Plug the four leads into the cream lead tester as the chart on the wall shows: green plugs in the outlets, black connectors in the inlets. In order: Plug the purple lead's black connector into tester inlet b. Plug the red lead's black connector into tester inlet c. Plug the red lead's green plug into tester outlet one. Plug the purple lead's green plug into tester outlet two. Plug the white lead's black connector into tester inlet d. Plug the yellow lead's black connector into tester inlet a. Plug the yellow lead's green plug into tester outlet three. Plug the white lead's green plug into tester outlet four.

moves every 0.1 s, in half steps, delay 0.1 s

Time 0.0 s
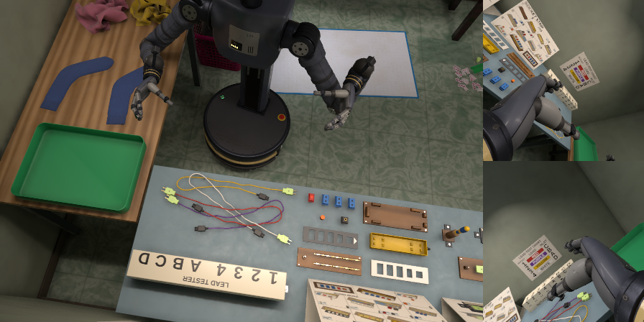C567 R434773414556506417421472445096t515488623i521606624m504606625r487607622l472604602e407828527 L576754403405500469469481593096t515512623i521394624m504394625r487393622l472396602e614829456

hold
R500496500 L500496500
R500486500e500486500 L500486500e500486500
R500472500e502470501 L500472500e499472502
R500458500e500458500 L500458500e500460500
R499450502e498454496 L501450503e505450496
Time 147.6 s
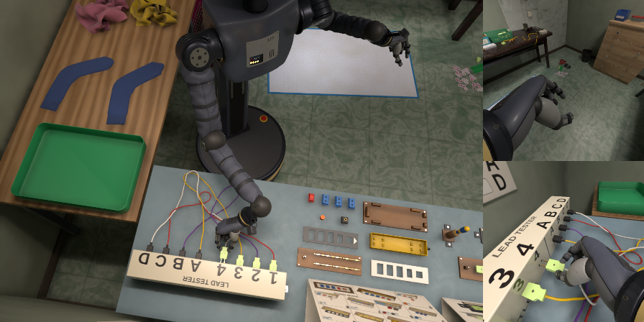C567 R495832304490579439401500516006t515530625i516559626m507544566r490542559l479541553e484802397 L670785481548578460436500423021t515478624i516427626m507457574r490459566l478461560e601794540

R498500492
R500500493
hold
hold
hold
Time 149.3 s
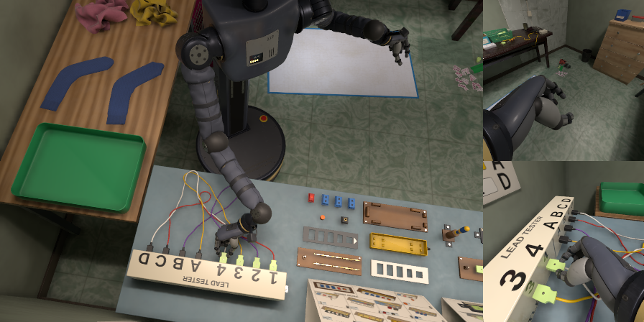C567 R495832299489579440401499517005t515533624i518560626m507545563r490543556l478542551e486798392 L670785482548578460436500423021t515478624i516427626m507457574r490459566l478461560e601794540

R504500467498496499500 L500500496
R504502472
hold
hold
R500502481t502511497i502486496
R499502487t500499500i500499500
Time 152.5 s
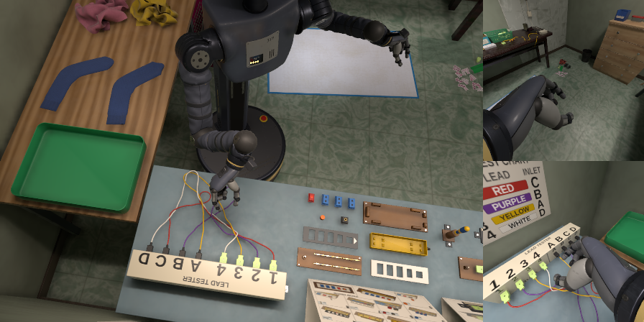C567 R499785330521579442406500466022t515521624i515573625m506543574r490540566l478539560e473807404 L670785481548578460436500423021t515478624i516427626m507457574r490459566l478461560e601794540

done
